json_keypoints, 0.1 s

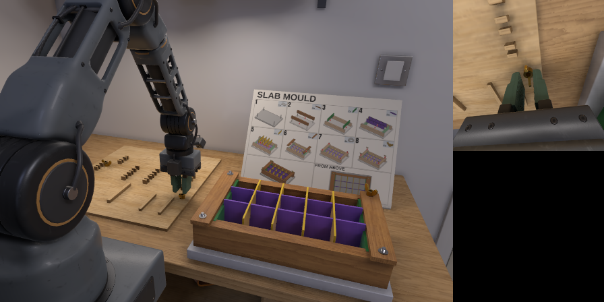R 492 9 46, 0 0 -100, 1 -100 0, 17. Base. Camera -173 -314 463, 88 26 -39, 29 -96 1
{"arm": {"points": [491.9, 9.2, 165.6, 491.9, 27.7, 45.6, 492.3, -9.4, 45.6]}, "base": [0.0, 0.0, 0.000]}

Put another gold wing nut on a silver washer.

{"arm": {"points": [491.7, 9.2, 153.5, 491.8, 27.7, 33.5, 492.2, -9.4, 33.5]}, "base": [0.0, 0.0, 0.001]}
